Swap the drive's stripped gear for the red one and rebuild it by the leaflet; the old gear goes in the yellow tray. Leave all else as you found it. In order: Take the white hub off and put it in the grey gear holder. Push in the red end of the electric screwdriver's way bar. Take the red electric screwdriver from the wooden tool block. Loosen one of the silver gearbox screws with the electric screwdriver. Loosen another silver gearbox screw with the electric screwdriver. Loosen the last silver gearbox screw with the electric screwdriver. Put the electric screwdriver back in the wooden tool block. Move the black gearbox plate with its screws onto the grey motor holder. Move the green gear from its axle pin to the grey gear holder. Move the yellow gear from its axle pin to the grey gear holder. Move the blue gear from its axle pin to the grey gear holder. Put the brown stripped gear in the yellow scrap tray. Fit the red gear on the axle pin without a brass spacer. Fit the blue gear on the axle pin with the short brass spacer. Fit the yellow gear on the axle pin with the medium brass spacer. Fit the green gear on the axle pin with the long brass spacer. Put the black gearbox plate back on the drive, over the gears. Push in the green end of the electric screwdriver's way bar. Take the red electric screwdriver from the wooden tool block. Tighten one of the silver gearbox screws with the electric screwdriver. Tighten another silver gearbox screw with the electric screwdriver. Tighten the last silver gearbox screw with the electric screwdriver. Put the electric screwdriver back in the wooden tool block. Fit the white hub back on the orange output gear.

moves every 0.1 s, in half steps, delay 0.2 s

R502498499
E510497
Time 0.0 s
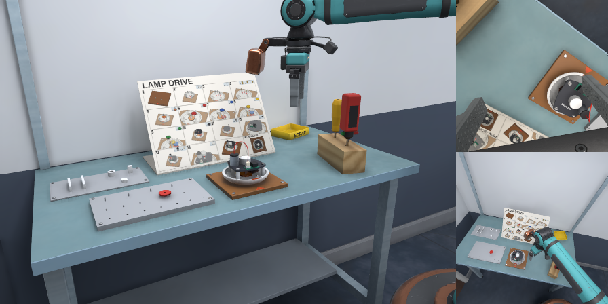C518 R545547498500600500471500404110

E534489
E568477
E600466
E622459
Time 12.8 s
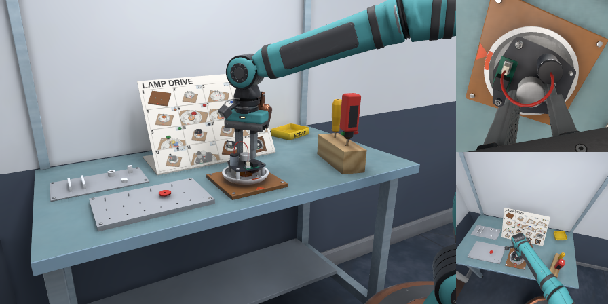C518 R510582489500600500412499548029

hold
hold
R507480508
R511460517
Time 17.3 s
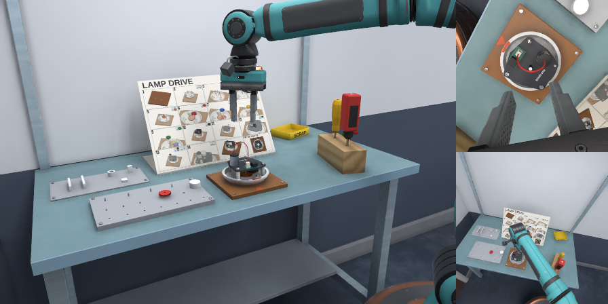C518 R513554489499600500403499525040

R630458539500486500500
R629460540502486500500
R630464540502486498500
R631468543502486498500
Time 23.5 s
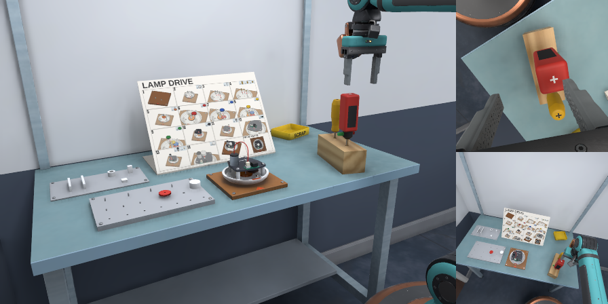C518 R593538515500600500401500483070

R467524492
R463542492
R472556495
R487576496
R496590497
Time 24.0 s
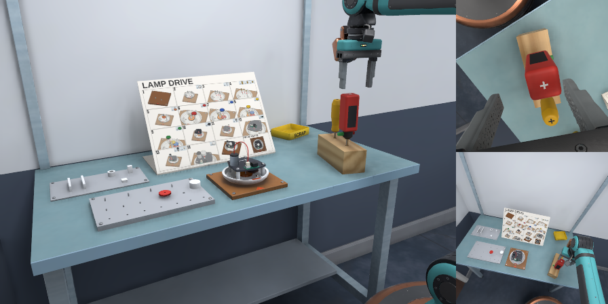C518 R588543514500600500401500483070

R500586498
R502568498
R502540498
hold
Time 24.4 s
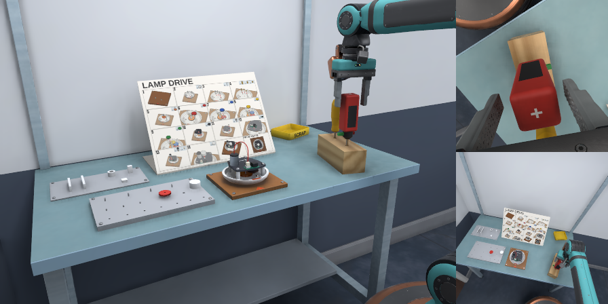C518 R587557514500600500401500483070

hold
hold
hold
R500498500500502500460
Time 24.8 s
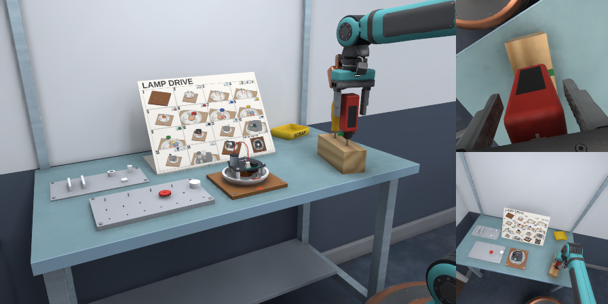C518 R587561514500600500401500483070

R500498500500502500460
R500498500500500500460
R502498498500500502460
hold
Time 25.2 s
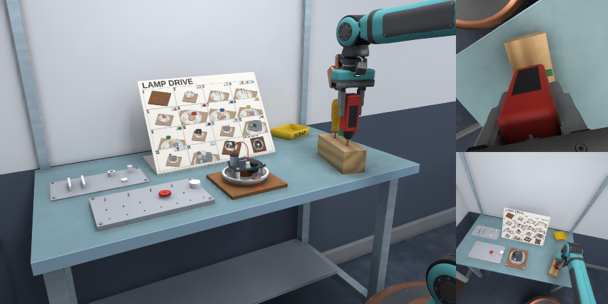C518 R587561514500600500401500484042

hold
R500484498500500500500
R500458500
R502428500
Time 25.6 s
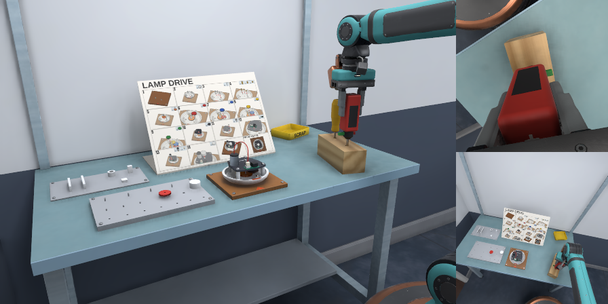C518 R587560514500600500401500484042

R502402498
R496400497
R483422495
R453450490
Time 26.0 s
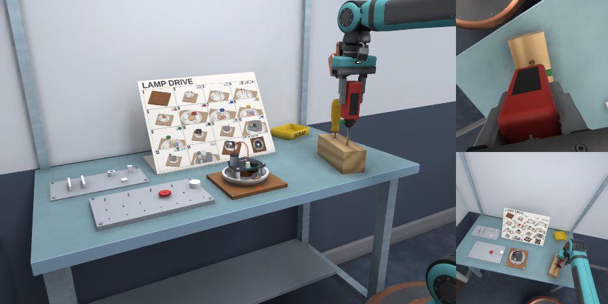C518 R587547514500600500401500484042

R415472484
R384482479
R366486476
R361490473
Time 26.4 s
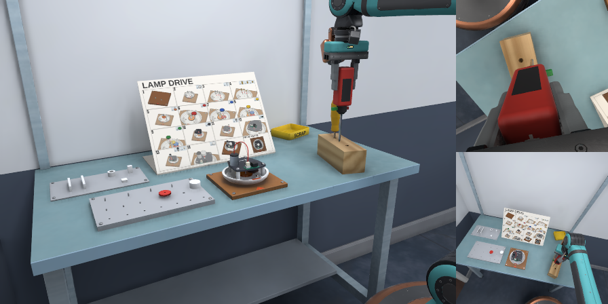C518 R575541512500600500401500484042

R359492473
R357494472
R357494472
R357496472
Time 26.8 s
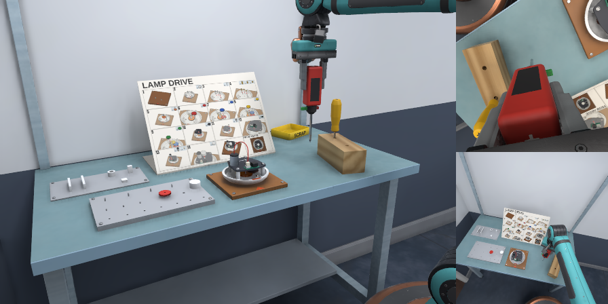C518 R548540507501600500401501484042

R357500472
R357504472
R361508473
R380512476
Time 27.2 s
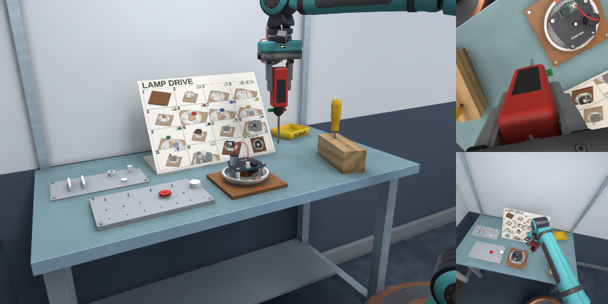C518 R527540504501600500401501484042

R414520482
R449518490
R479512494
hold
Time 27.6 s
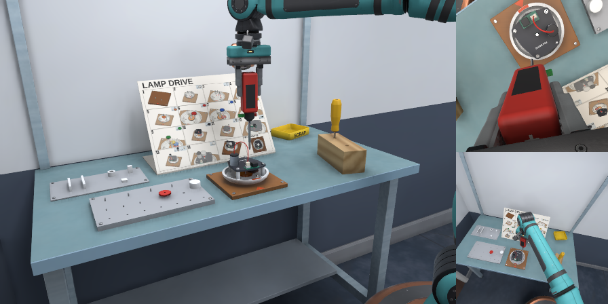C518 R511543501500600500401500484042

hold
hold
R500506500
R500516500
R502526500
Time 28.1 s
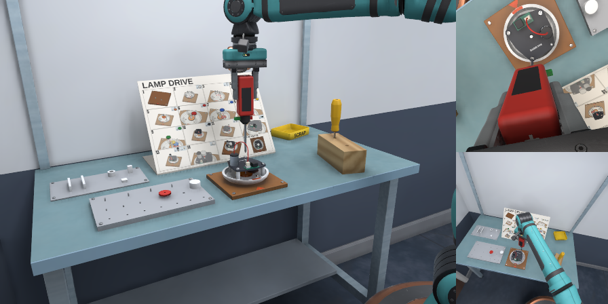C518 R510544500500600500401500484042

R502526498
R502518498
hold
hold
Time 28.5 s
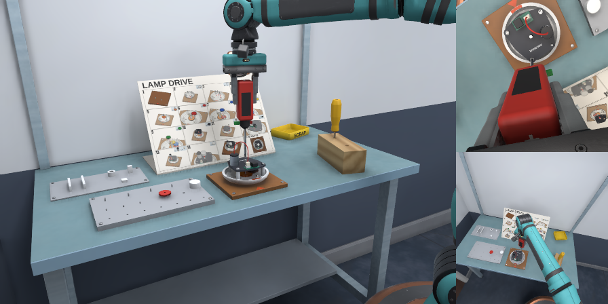C518 R510547501499600500401499484042

hold
hold
hold
hold
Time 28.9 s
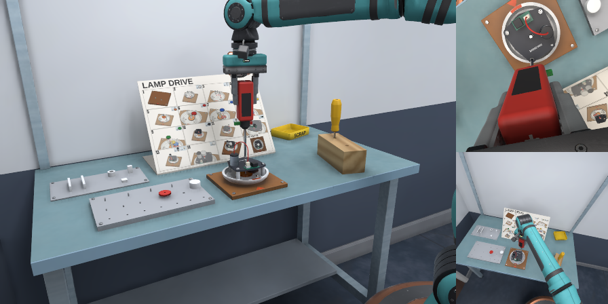C518 R510548501500600500401500484042

hold
hold
R502510498500500500500
hold
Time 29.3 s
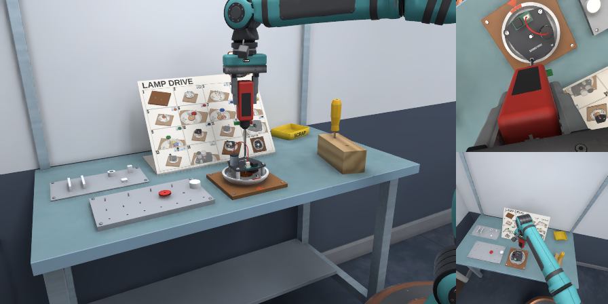C518 R510548501500600500401500484042

R500510498
hold
hold
R502510500
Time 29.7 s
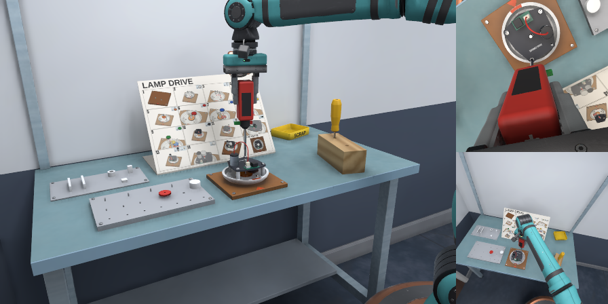C518 R510547500499600500401500484042

hold
R502510498
hold
R500510498
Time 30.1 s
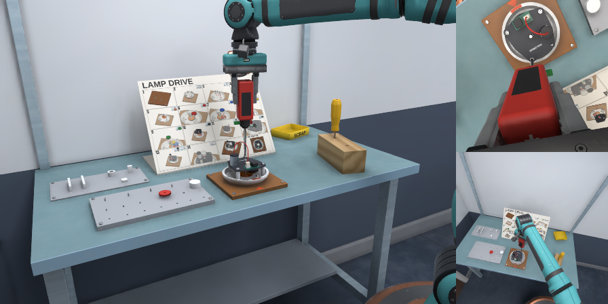C518 R510547501499600500401499484042

hold
hold
hold
hold
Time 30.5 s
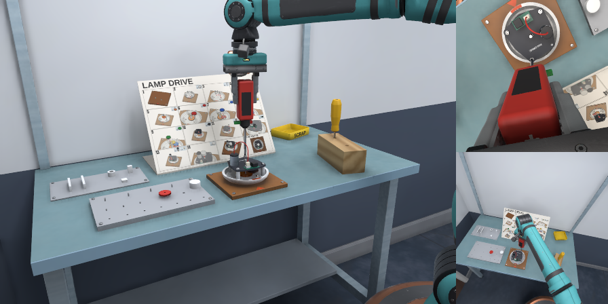C518 R510547500500600501401500484042

hold
hold
hold
R502512500
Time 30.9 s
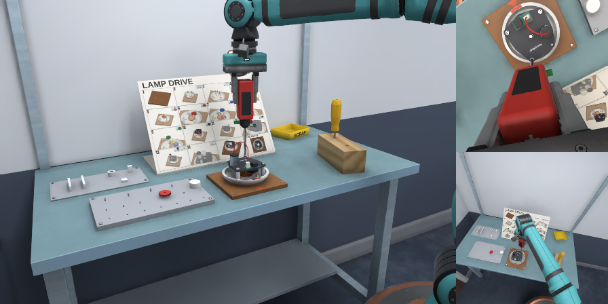C518 R510547500500600501401500484042

hold
hold
hold
R500510498
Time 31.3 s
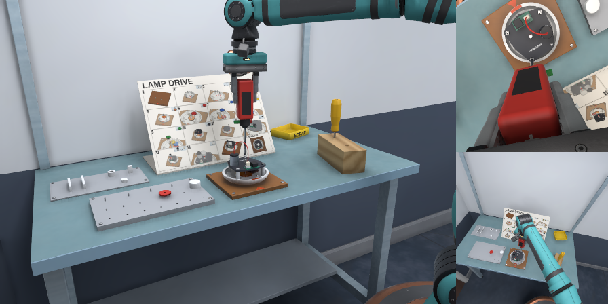C518 R510547500499600500401499484042

hold
hold
hold
hold
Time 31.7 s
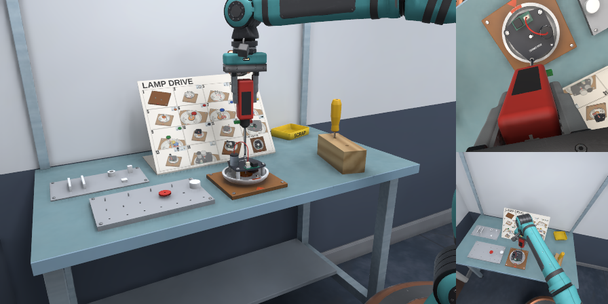C518 R509547500500600500401500484042

hold
hold
hold
hold
